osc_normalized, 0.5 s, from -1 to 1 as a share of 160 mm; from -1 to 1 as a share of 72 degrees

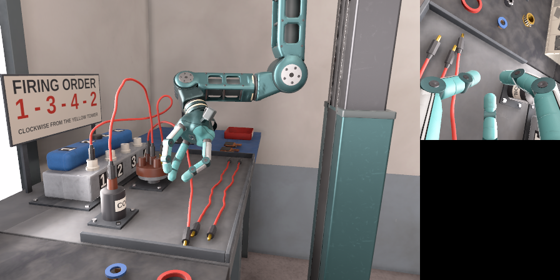R 289 214 914, 21 66 -72, 98 -12 18, 32, tips 0 -24 152, 21 12 153, -21 12 153. Base. Camera 98 814 1130, 19 -96 -22, -98 -19 2

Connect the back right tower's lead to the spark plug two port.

[-0.042, 0.126, -0.027, -0.029, 0.330, -0.297, 0.57, 0.000, 0.000, 0.000, 0.000, 0.000, 0.000, 0.000, 0.000, 0.000, 0.000, 0.000, 0.000]
